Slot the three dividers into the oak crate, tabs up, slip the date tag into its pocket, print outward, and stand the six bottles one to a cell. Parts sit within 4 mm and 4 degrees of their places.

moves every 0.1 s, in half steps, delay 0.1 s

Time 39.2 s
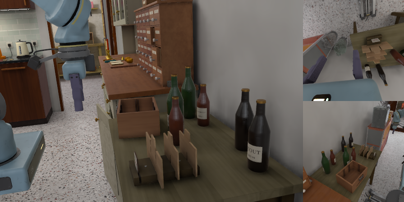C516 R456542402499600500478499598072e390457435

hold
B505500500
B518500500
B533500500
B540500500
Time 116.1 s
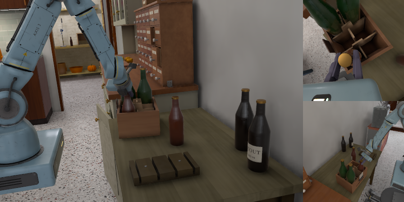C516 R473574533521571567595501469037e428467478

hold
hold
R501492493
R502480486
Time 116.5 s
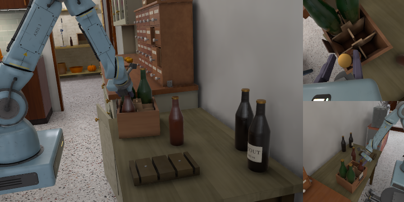C516 R473573533521572567595501469046e427466477

R503460479
R507446474500500500505
R529448464
R555462455
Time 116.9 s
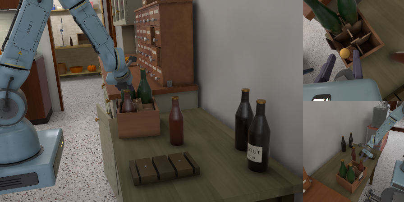C516 R476563527521571567595501470051e422462470

R578480454500506500500
R590490451503512500500
R596498454504518498500
R597502452504522498500
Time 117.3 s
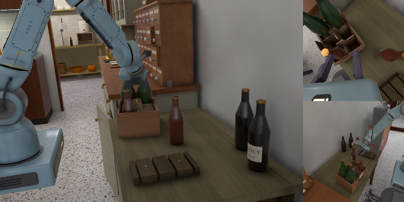C516 R495561516526570566592501462051e428464467

R595500455504522498500
R596500454504522495500
R596500454504522495500
R596498454503522497500
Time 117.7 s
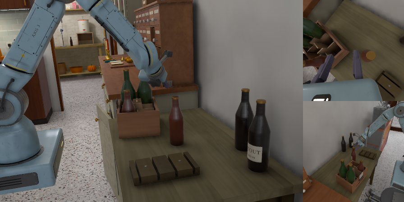C516 R516561506538568563585501447051e438470465

R593496454504522498500
R595496453504522495500
R595496453504522495500
R597496452504522495500
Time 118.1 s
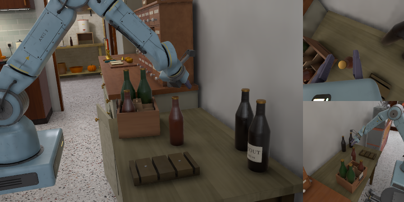C516 R537560496549565557575501434051e447477464

R595496453504522495500
R593496454503522497500
R592496456503520497500
R593498454502518494500
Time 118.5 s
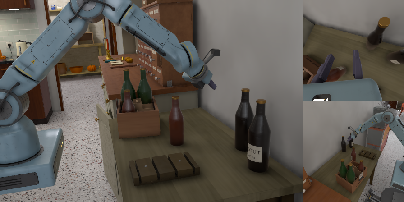C516 R558559486559563550563502423051e457486464

R589500456501512496500
R584502459
R566504470
R545506479
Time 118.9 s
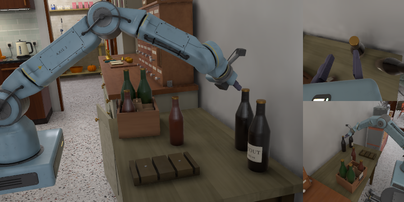C516 R576560477563562547559501419051e468499462

R525504490
R511506496
R504502498
hold
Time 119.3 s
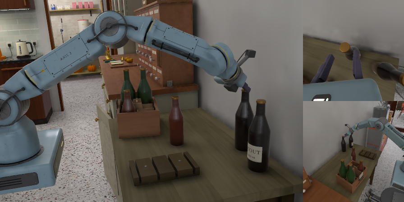C516 R579561476563562547559501419051e470503461

hold
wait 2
R506508508
R515518516500500500491
R523528525
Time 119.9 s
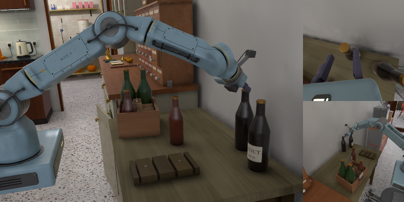C516 R580562477563562547559501419050e472506461

R525528530
R517520526
R508510512
R502502504
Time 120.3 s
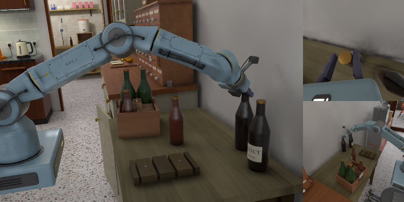C516 R585567482563562547559501419042e475512464

hold
R500502500500500500460
R500500500
hold
